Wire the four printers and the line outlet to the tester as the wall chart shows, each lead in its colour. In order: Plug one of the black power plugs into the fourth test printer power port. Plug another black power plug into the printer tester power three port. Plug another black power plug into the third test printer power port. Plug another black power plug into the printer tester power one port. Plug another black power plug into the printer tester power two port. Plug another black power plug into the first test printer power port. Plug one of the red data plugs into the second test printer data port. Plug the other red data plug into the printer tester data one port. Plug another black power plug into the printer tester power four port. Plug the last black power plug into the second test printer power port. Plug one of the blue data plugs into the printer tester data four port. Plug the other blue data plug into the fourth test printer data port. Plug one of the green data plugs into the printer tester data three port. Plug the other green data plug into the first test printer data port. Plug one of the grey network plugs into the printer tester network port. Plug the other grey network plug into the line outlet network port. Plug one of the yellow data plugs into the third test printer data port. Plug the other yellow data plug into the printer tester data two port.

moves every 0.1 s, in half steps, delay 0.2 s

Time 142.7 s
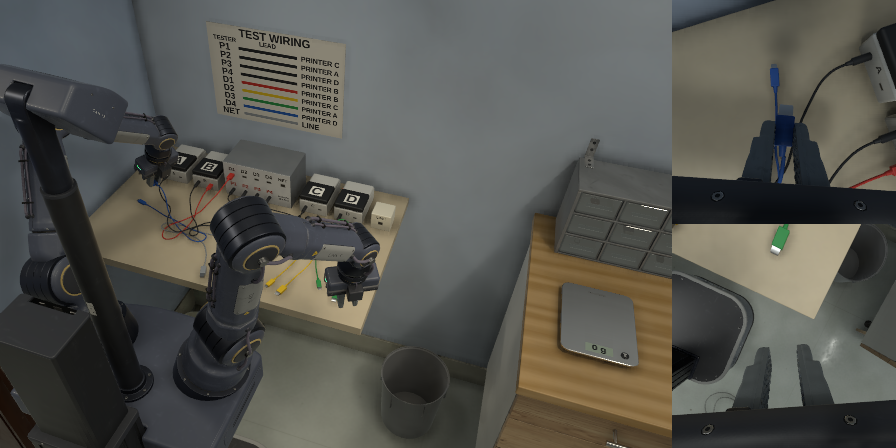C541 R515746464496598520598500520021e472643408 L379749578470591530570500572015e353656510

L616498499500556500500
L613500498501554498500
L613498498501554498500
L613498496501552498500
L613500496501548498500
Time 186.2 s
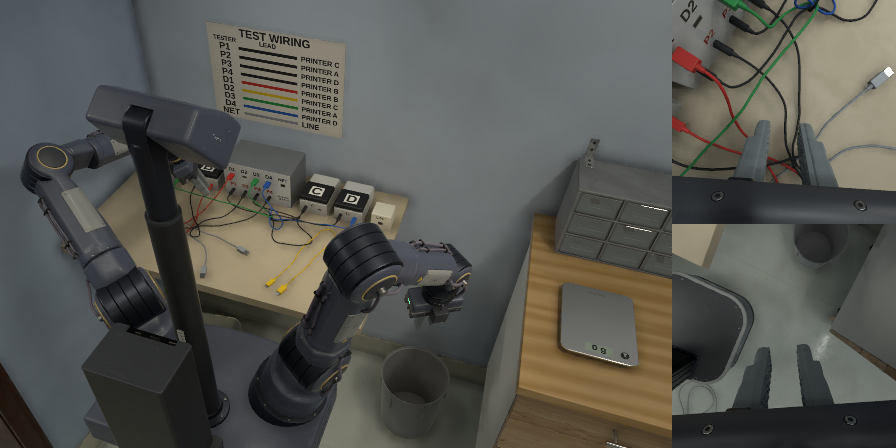C541 R557746450496598520598500520021e515643394 L420748564542591504509500400023e352681498

L568530417498560499500e513534535
L559544429500552500500
L547552442500542500500
L532552457499530498500
L523546469501520498500
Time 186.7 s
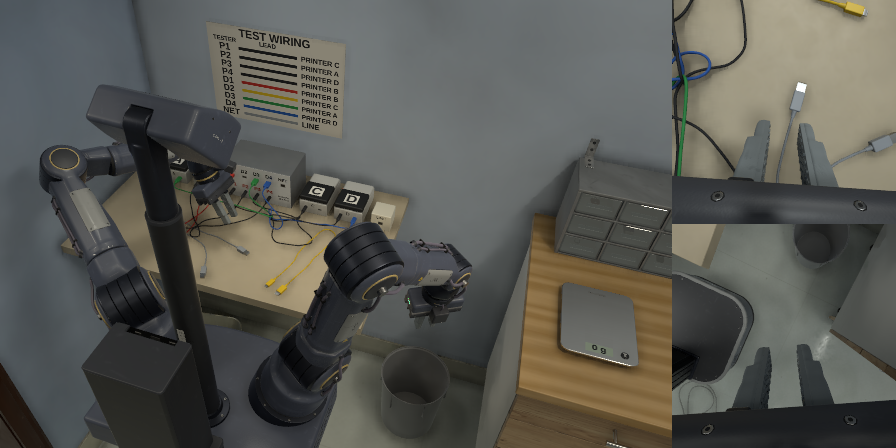C541 R557746450496598520598500520021e515642394 L437755544538591482457500410023e356687505

L516534479500512500500
L510522486500506500500
L504508493
hold
hold
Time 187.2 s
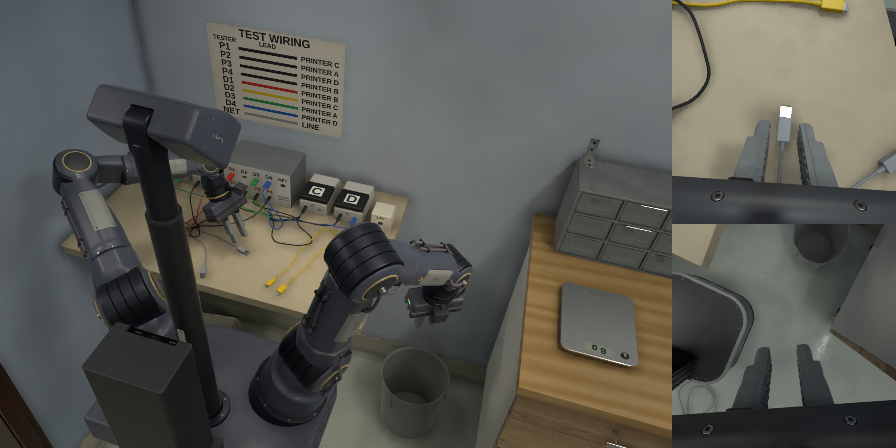C541 R557746450496598520598500520021e515642394 L443766537535590475441500419023e359694510

hold
L499516498500502500500
L499532498
L499540498500502500500
L501536498
L501530498
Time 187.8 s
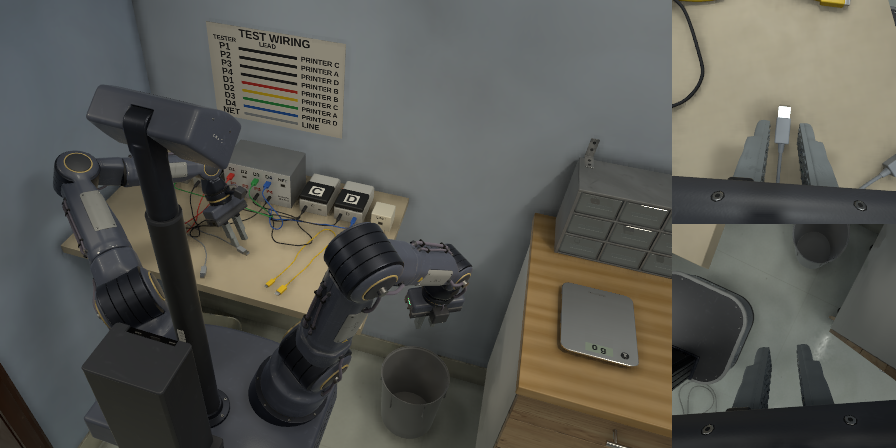C541 R557746450496598520598500520021e515642394 L443770536534590474440500420023e359696511

L499520498
L499510498
hold
hold
L499502498500502500477
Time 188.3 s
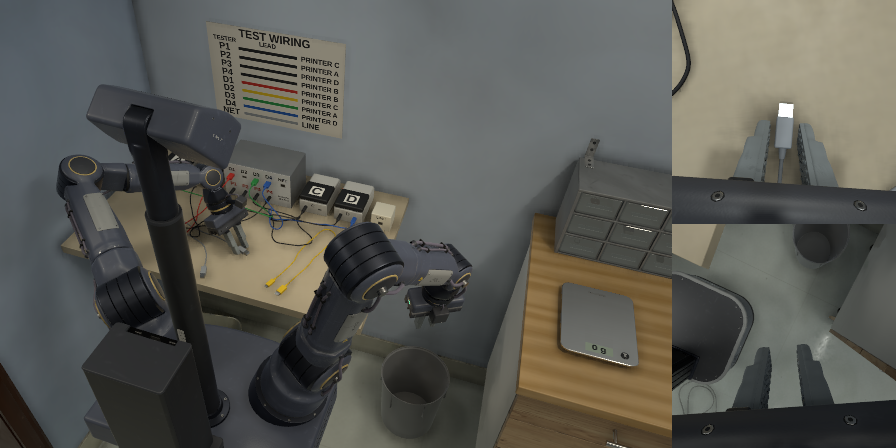C541 R557746450496598520598500520021e515642394 L443776536534590475440500420023e359699513

hold
hold
hold
hold
hold
hold
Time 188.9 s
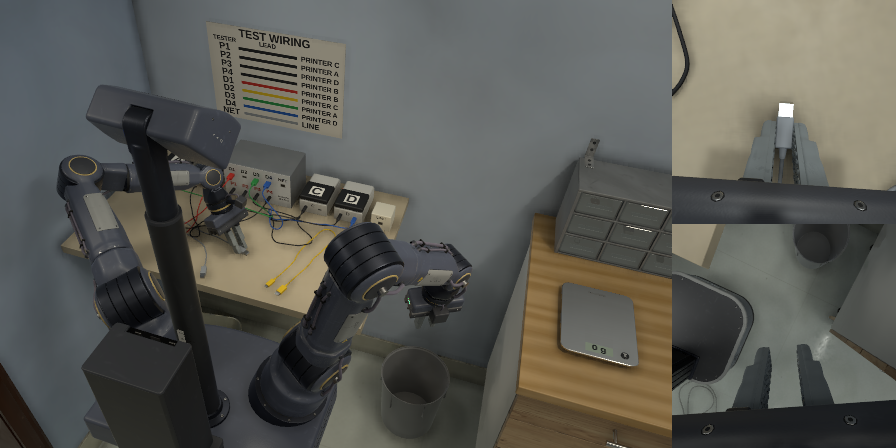C541 R557746450496598520598500520021e515642394 L443776536534590474439500421013e359699513

hold
L500486500
L501466502500496500500e498486493
L508444508500478500500e496468484
L512430516500456500500e497446474
L518426524500438500500e500436469
L521430531500430500500e507432467
L524440535500426500500e519432470
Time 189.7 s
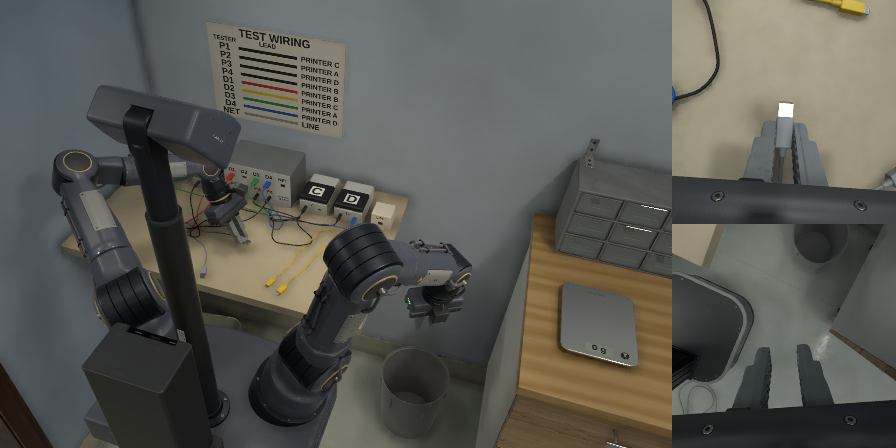C541 R557746450496598520598500520021e515643394 L445766538538590480454500411013e359692509

L525450538500424500500e530434473
L528460543500424500500e541440480
L529468547500424500500
L530478550500426500500
L533486555502424501500
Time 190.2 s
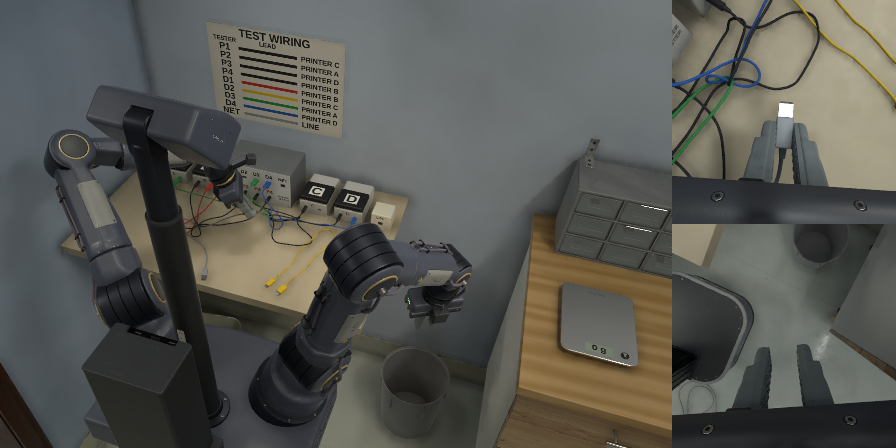C541 R557746450496598520598500520021e515643394 L451751549541591508521500402013e365674502

L534494557502424501500
L536498559502424501500e585488517
L534504557500432500500
L533510555500440500500
L525524544502458501500
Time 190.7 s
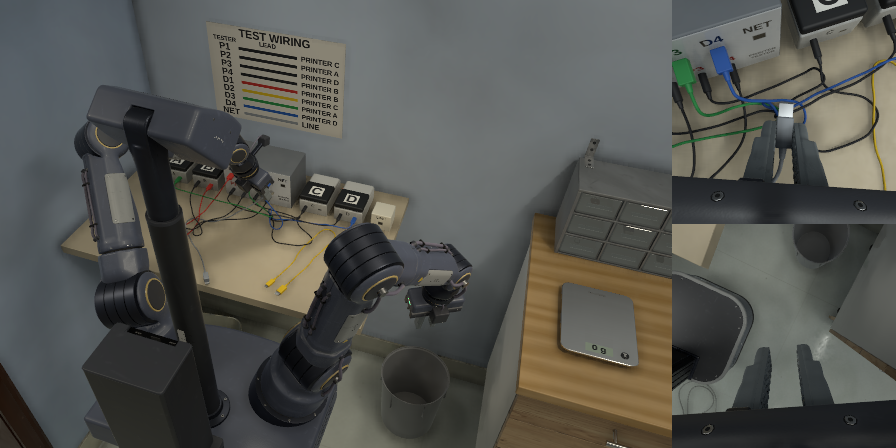C541 R558747450496598520598500520021e515643394 L461748564526591533579500439013e386665503

L514536531502476501500
L505536520
L503524511
L501512504500500500500
hold
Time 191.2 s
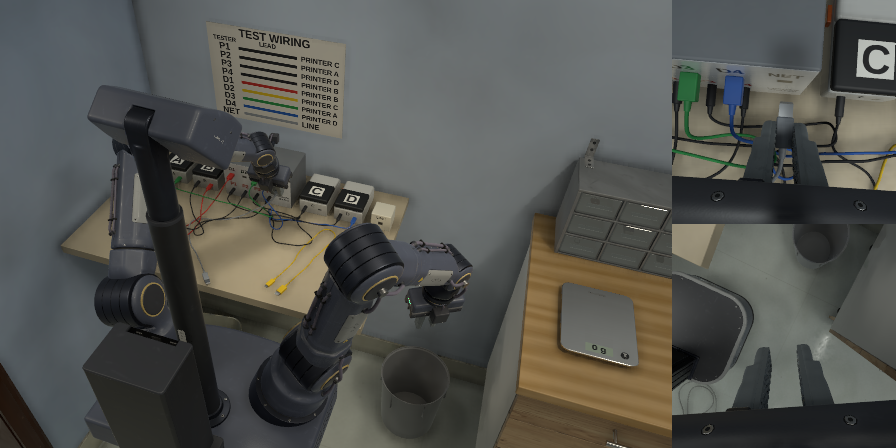C541 R558747450496598520598500520021e515643394 L467755575513591540595500469013e400670509

hold
hold
hold
L498498499
L496498499
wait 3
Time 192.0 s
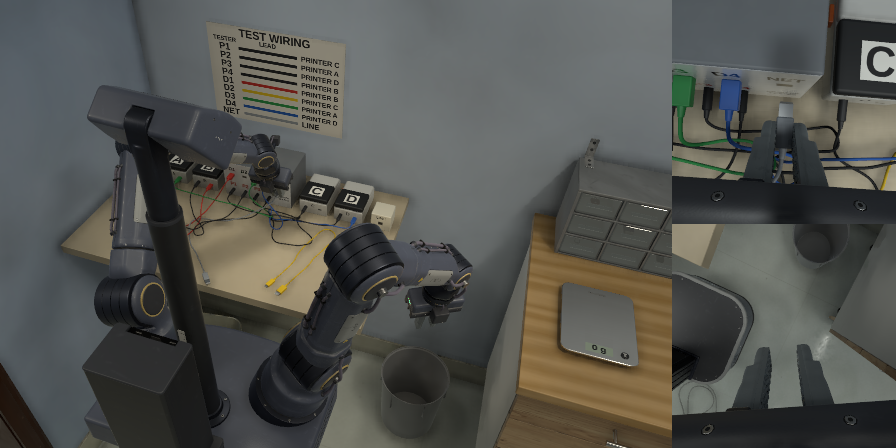C541 R558746450496598520598500520021e515643394 L467757576513591540595500469013e401671510

L500500508
L502500517
L502500517
L502498515
L504498516
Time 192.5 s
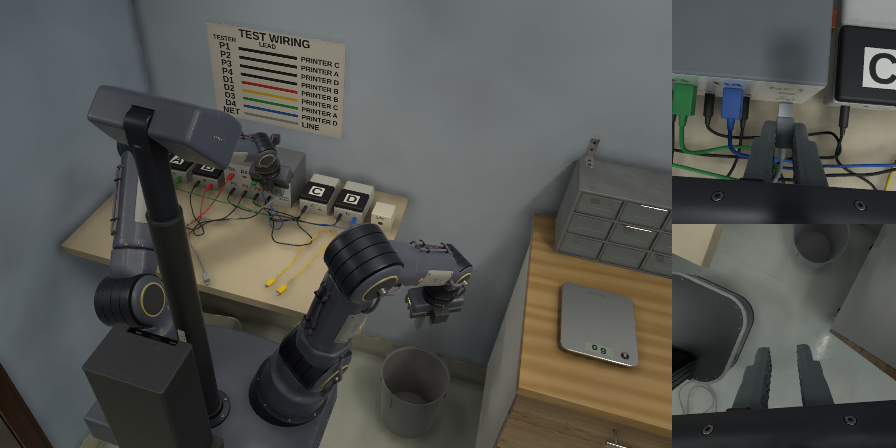C541 R558747450496598520598500520021e515643394 L467757578513591540595500469013e402672511

L505498518
L505498520
L504498518
L504498518
L504498518
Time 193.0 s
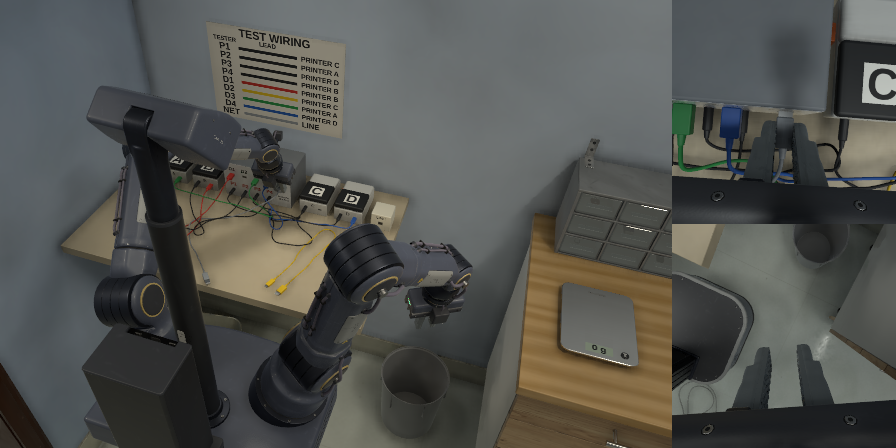C541 R557746450496598520598500520021e515643394 L468757582513591539595500469013e403675513

L503500513
L500500508
L498500506
L499498502
hold
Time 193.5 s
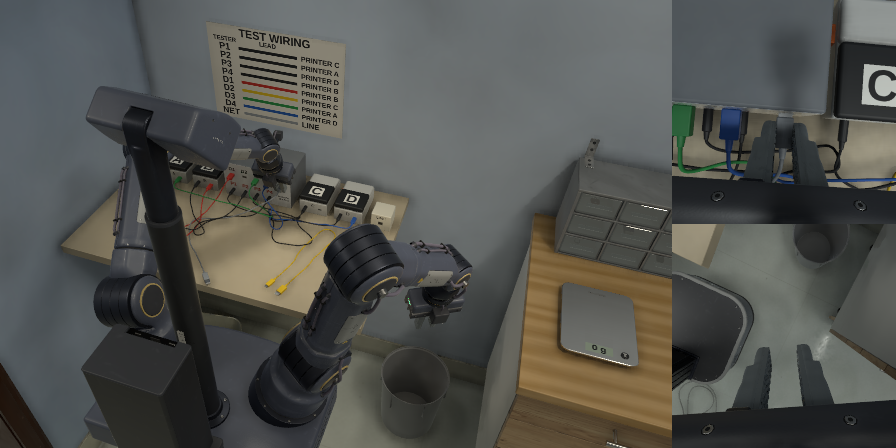C541 R557746450496598520598500520021e515643394 L468757582513591539595500469013e404675513

L499498502
hold
hold
L498498499
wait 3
L498496501
L499496504
L500498508
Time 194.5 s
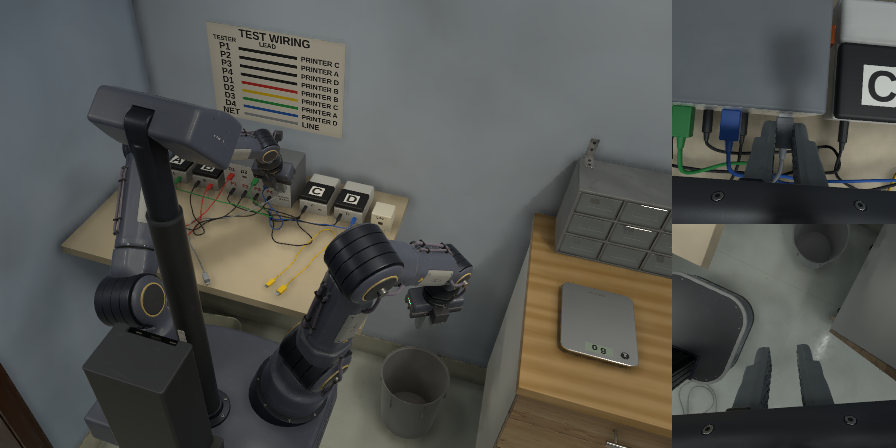C541 R558746450496598520598500520021e515643394 L468757582513591540595500469013e403675513

L503498513
L502498515
L503498513
L500498508
L499498504
